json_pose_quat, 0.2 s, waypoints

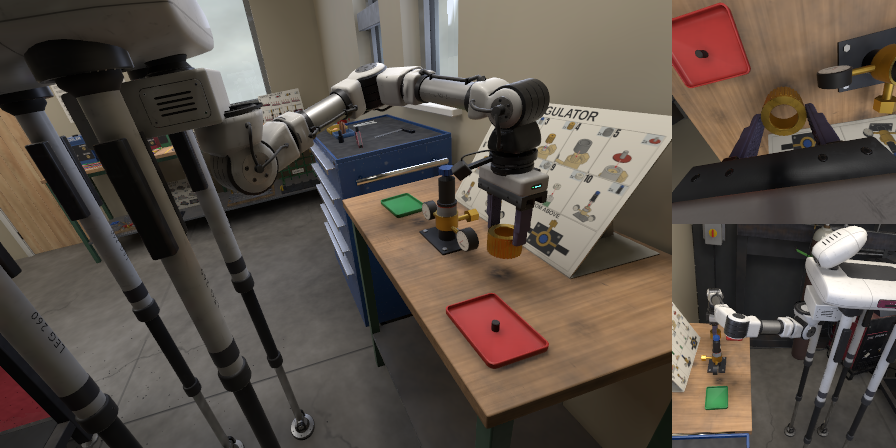R 681 -199 954, 0 0 -100, 1 100 0, 58. Base. Camera 309 -633 1282, 12 88 -46, 96 -22 -17
{"arm": {"position": [0.681, -0.199, 0.954], "rotation": [0.001, 0.004, 1.000, 0.001], "gripper": 0.058}, "base": [0.000, 0.000, 0.000]}

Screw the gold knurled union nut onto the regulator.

{"arm": {"position": [0.675, -0.144, 1.034], "rotation": [0.001, 0.007, 1.000, 0.000], "gripper": 0.048}}
